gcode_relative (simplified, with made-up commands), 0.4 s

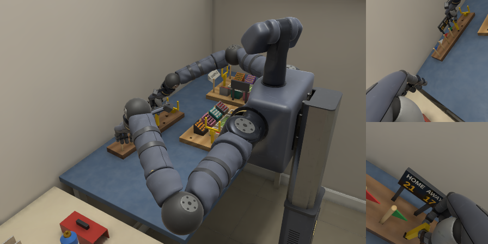R 679 -178 115, 0 1 -100, 99 -12 0, 0, tips 15 37 124, 16 58 126, 7 44 64, -10 41 57, -21 41 52. L 381 330 322, 0 0 -100, -87 50 0, 96, tips 15 9 124, 21 -103 125, 4 -103 125, -12 -104 122, -27 -99 105. Base. Camera -245 1009 976, 46 -71 -53, -85 -52 -3

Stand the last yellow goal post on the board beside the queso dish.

T1 G91 G1 X-43.8 Y-48.3 Z48.4 A-0.4 B0.0 C-11.7 S0.0
T1 M100 (little) -0.6 1.2 -1.2
